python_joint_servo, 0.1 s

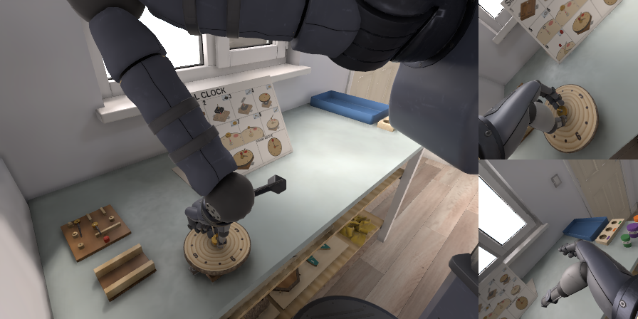R joints -25 32 16 133 66 -38 53, 434 -223 262, 36 88 -30, 92 -39 -3, 96, tips 15 -12 123, 21 106 124, 4 106 125, -13 107 122, -28 104 102. L joints 129 76 123 131 -54 -70 159, 122 434 61, 0 -1 -100, -94 -34 0, 19, tips 15 -29 124, 24 -63 125, 7 -62 126, -10 -40 66, -21 -39 60. Torso joints 742. Base. Camera -274 444 497, 84 -13 -52, -15 -99 0
right.servo_j([-0.435, 0.563, 0.280, 2.318, 1.154, -0.662, 0.928])
right.gripper.move(0.096)
right.move_thumb(0.015, -0.012, 0.123)
right.move_index(0.021, 0.106, 0.124)
right.move_middle(0.004, 0.106, 0.125)
right.move_ring(-0.013, 0.107, 0.122)
right.move_little(-0.028, 0.104, 0.102)
left.servo_j([2.254, 1.330, 2.145, 2.295, -0.950, -1.216, 2.767])
left.gripper.move(0.019)
left.move_thumb(0.015, -0.029, 0.124)
left.move_index(0.024, -0.063, 0.125)
left.move_middle(0.007, -0.062, 0.126)
left.move_ring(-0.010, -0.040, 0.066)
left.move_little(-0.021, -0.039, 0.060)
torso.move(0.742)
base.move(0.000, 0.000, 0.000)

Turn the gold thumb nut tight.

right.servo_j([-0.437, 0.562, 0.283, 2.322, 1.152, -0.664, 0.931])
left.servo_j([2.300, 1.334, 2.103, 2.288, -0.969, -1.201, 2.754])
left.gripper.move(0.005)
left.move_index(0.024, -0.061, 0.126)
left.move_middle(0.007, -0.061, 0.125)
left.move_ring(-0.010, -0.041, 0.066)
torso.move(0.741)
